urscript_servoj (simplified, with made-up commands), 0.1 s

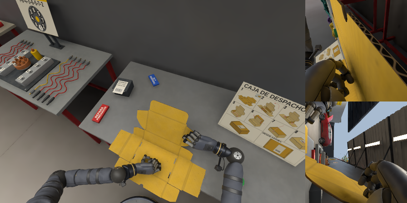R joints 44 23 -24 64 123 -79 -133, 625 -90 960, 50 80 -33, -63 60 50, 26, tips 16 18 106, 16 75 108, 6 44 74, -10 40 66, -21 39 60. L joints 15 38 -55 122 1 -36 -36, 466 40 806, 87 -1 -49, 2 100 1, 26, tips 16 -19 106, 16 -76 107, 6 -43 74, -10 -40 66, -21 -39 60. Torso joints 654. Base. Camera 315 -111 1702, 46 31 -83, 45 -89 -8
right: servoj([0.7678, 0.4025, -0.4119, 1.1120, 2.1459, -1.3820, -2.3258])
right: rq_move(185)
right: set_thumb([0.016, 0.018, 0.106])
right: set_index([0.016, 0.075, 0.108])
right: set_middle([0.006, 0.044, 0.074])
right: set_ring([-0.010, 0.040, 0.066])
right: set_little([-0.021, 0.039, 0.060])
left: servoj([0.2550, 0.6566, -0.9604, 2.1279, 0.0142, -0.6255, -0.6355])
left: rq_move(186)
left: set_thumb([0.016, -0.019, 0.106])
left: set_index([0.016, -0.076, 0.107])
left: set_middle([0.006, -0.043, 0.074])
left: set_ring([-0.010, -0.040, 0.066])
left: set_little([-0.021, -0.039, 0.060])
set_torso([0.654])
set_base([0.000, 0.000, 0.0000])

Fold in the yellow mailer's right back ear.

right: servoj([0.8560, 0.3674, -0.4715, 0.9368, 2.1041, -1.3848, -2.3616])
right: set_ring([-0.010, 0.041, 0.067])
right: set_little([-0.021, 0.039, 0.059])
left: servoj([0.2492, 0.6578, -0.9594, 2.1107, 0.0203, -0.6098, -0.6272])
left: rq_move(179)
left: set_thumb([0.027, -0.017, 0.107])
left: set_little([-0.021, -0.039, 0.059])
set_torso([0.652])
set_base([0.000, 0.000, -0.0001])
